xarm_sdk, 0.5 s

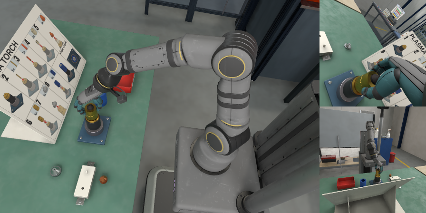R 489 -71 137, -1 -1 -100, 94 35 -2, 32, tips 12 17 104, 18 63 105, 3 62 105. Base. Camera 304 345 815, -5 -57 -82, -99 -9 12
arm.set_servo_cartesian([488.9, -70.7, 137.2, -179.0, 0.5, 110.6])
arm.set_gripper_position(341)
arm.move_thumb(12.2, 17.1, 104.2)
arm.move_index(18.2, 62.5, 104.8)
arm.move_middle(3.0, 61.7, 104.9)
base.move(0.0, 0.0, 0.0)

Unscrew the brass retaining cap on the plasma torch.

arm.set_servo_cartesian([489.3, -69.8, 138.5, -180.1, -0.2, 183.3])
arm.set_gripper_position(181)
arm.move_thumb(12.8, 33.5, 100.1)
arm.move_index(17.4, 50.5, 103.0)
arm.move_middle(4.0, 54.2, 103.0)
base.move(-0.1, -0.2, 0.0)
